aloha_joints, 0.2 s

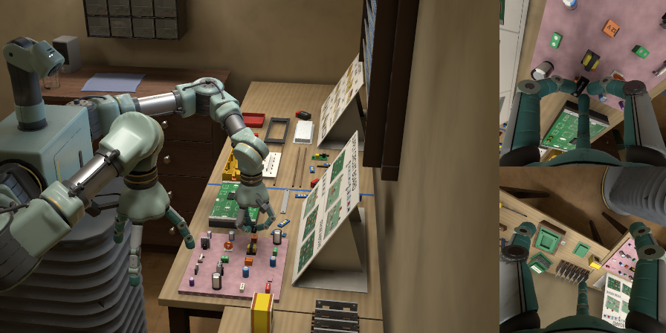R joints 119 60 -84 112 -123 146 89, 386 -320 318, 0 0 -100, 0 100 0, 142, tips 0 -82 147, 71 41 147, -71 41 147. L joints 94 37 -105 99 -116 91 -86, 513 188 54, 1 0 -100, -51 -86 0, 15, tips 0 15 132, 17 -9 133, -11 -4 132. Torso joints 296. Base. Camera 708 -1236 984, -12 88 -46, 99 14 0
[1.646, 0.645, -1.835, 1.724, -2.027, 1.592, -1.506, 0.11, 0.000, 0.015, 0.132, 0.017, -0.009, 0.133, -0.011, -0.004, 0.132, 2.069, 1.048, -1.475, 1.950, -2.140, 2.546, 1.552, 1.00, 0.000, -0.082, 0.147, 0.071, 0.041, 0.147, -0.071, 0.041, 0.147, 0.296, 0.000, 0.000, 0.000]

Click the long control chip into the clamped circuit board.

[1.678, 0.865, -1.878, 1.861, -2.043, 1.584, -1.587, 0.00, 0.000, 0.013, 0.131, 0.011, -0.006, 0.130, -0.008, -0.005, 0.131, 2.069, 1.047, -1.475, 1.950, -2.141, 2.546, 1.553, 1.00, 0.000, -0.082, 0.147, 0.071, 0.041, 0.147, -0.071, 0.041, 0.147, 0.296, 0.000, 0.000, 0.000]
